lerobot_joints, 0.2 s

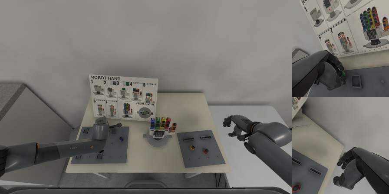R joints -36 59 -1 122 31 -39 29, 392 -424 177, -1 0 -100, 100 -1 -1, 33, tips 17 22 124, 26 71 125, 6 72 124, -13 40 67. L joints 25 54 -82 96 -2 -61 118, 466 247 31, -1 0 -100, -87 -49 1, 18, tips 17 -31 123, 25 -65 124, 6 -66 124, -13 -40 63. Torso joints 853. Base. Head 0 53. Camera 125 0 800, 61 0 -79, 0 -100 0
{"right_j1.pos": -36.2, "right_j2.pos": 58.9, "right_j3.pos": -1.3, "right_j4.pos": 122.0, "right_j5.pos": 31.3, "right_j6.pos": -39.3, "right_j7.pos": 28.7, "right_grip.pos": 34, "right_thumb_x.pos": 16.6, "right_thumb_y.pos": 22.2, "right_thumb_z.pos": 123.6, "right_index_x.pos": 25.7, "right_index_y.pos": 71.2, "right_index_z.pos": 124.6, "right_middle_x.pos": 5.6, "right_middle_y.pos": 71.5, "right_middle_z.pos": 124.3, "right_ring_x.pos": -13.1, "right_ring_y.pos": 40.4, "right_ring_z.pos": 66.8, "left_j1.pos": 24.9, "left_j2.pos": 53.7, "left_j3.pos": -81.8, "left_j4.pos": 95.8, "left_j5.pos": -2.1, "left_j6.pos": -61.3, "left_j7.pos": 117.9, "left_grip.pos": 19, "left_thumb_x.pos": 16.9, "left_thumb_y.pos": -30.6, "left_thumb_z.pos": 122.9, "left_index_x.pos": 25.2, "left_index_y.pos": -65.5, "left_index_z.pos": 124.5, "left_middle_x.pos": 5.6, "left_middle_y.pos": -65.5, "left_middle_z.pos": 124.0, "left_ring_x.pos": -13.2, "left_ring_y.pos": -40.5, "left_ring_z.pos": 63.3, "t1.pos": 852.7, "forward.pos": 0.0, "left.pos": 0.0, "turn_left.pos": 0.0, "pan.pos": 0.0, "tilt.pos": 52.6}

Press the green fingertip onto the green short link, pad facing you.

{"right_j1.pos": -36.3, "right_j2.pos": 59.0, "right_j3.pos": -1.3, "right_j4.pos": 122.0, "right_j5.pos": 31.4, "right_j6.pos": -39.3, "right_j7.pos": 28.6, "right_grip.pos": 34, "right_thumb_x.pos": 16.6, "right_thumb_y.pos": 22.3, "right_thumb_z.pos": 123.6, "right_index_x.pos": 25.3, "right_index_y.pos": 70.6, "right_index_z.pos": 124.5, "right_middle_x.pos": 5.6, "right_middle_y.pos": 71.0, "right_middle_z.pos": 124.3, "right_ring_x.pos": -13.1, "right_ring_y.pos": 40.4, "right_ring_z.pos": 66.9, "left_j1.pos": 27.1, "left_j2.pos": 56.5, "left_j3.pos": -82.4, "left_j4.pos": 103.3, "left_j5.pos": -0.4, "left_j6.pos": -64.9, "left_j7.pos": 115.9, "left_grip.pos": 4, "left_thumb_x.pos": 17.9, "left_thumb_y.pos": -41.0, "left_thumb_z.pos": 119.8, "left_index_x.pos": 24.2, "left_index_y.pos": -58.6, "left_index_z.pos": 122.6, "left_middle_x.pos": 5.6, "left_middle_y.pos": -59.6, "left_middle_z.pos": 122.0, "left_ring_x.pos": -13.2, "left_ring_y.pos": -40.4, "left_ring_z.pos": 61.0, "t1.pos": 852.8, "forward.pos": 0.0, "left.pos": 0.0, "turn_left.pos": 0.0, "pan.pos": 0.1, "tilt.pos": 52.6}
